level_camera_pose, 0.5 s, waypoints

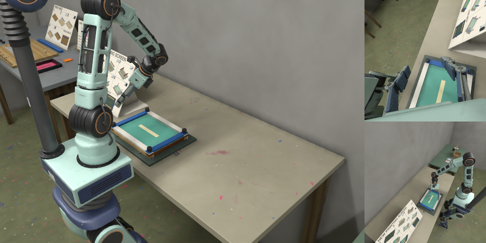R -283 681 1324, -61 77 20, 31 0 95, 90. Base. Camera 879, -2 52 85, 100 4 0
R429670581439577520531500595090 B500500500

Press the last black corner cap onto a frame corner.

done
